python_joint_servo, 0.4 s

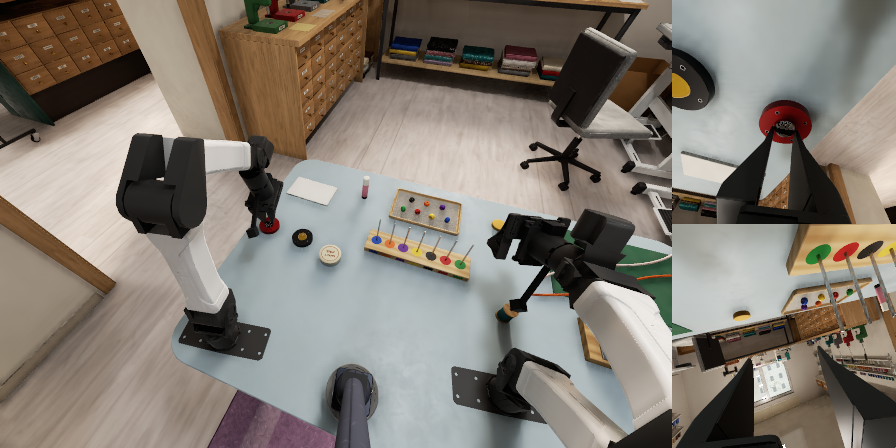R joints -13 -39 149 11 68 -7, 349 -305 122, 86 19 -48, -16 98 10, 75. L joints -2 11 114 41 89 -1, 385 309 27, 25 -1 -97, -2 100 -1, 23. Camera -85 15 640, 62 12 -77, 19 -98 0
right.servo_j([-0.227, -0.673, 2.605, 0.186, 1.183, -0.115])
right.gripper.move(0.075)
left.servo_j([-0.037, 0.192, 1.981, 0.715, 1.552, -0.016])
left.gripper.move(0.023)

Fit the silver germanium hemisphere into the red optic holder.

left.servo_j([-0.037, 0.203, 1.974, 0.711, 1.553, -0.016])
left.gripper.move(0.022)
